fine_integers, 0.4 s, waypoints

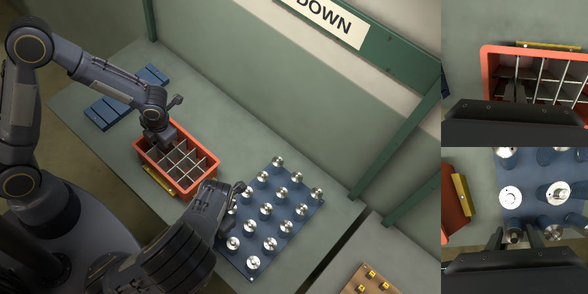R 342 -221 59, 0 0 -100, 0 -100 0, 50. L 418 73 57, 0 0 -100, 0 -100 0, 2. Base. Camera 79 -458 1138, 37 32 -87, 69 -72 3
34188,-22086,5881,-31393,6,-16,5012,41751,7342,5667,-31380,76,26,208,0,0,0

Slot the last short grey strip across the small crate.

34147,-22105,5911,-31396,-4,-26,1012,41729,7352,4551,-31381,72,4,2108,0,10,3
